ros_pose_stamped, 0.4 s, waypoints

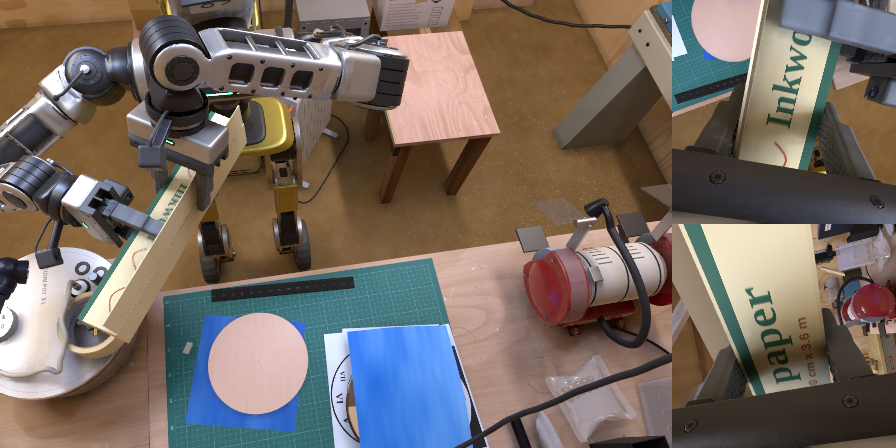R 441 -89 414, 53 85 0, 0 0 -100, 51. L 385 -58 436, 26 -16 -95, -53 -85 0, 53. Camera 732 46 1043, -40 14 -90, 18 98 8
right_pose: {position: {x: 0.4415, y: -0.0888, z: 0.4140}, orientation: {x: -0.681, y: 0.197, z: -0.194, w: 0.678}}
right_gripper: {position: 0.0510}
left_pose: {position: {x: 0.3847, y: -0.0581, z: 0.4361}, orientation: {x: 0.950, y: -0.272, z: 0.149, w: 0.043}}
left_gripper: {position: 0.0534}

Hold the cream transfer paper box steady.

right_pose: {position: {x: 0.4416, y: -0.0887, z: 0.4150}, orientation: {x: -0.681, y: 0.197, z: -0.194, w: 0.678}}
right_gripper: {position: 0.0481}
left_pose: {position: {x: 0.3849, y: -0.0581, z: 0.4361}, orientation: {x: 0.950, y: -0.272, z: 0.150, w: 0.042}}
left_gripper: {position: 0.0684}
